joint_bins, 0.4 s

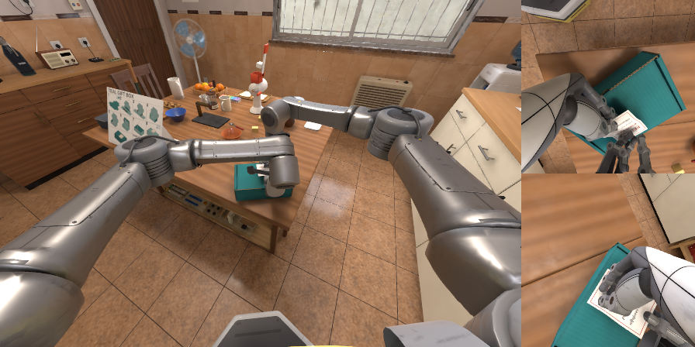R joints 80 38 -77 67 -93 83 -44, 700 -71 99, 4 58 -82, 2 -82 -58, 5, tips 17 40 134, 25 61 135, 7 62 135, -11 43 71. L joints 78 19 -74 94 -135 90 90, 611 -78 106, 95 1 -32, 32 0 95, 0, tips 17 -43 134, 26 -54 135, 6 -55 134, -11 -47 60. Torso joints 650. Base. Head -5 44. Camera 138 -8 591, 71 -6 -70, -8 -100 0

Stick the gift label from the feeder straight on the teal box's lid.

128 128 128 127 128 128 128 14 128 128 128 128 128 128 128 128 128 128 128 128 128 128 128 128 128 128 128 0 128 127 127 128 128 128 128 128 128 128 128 128 128 128 128 128 128 128
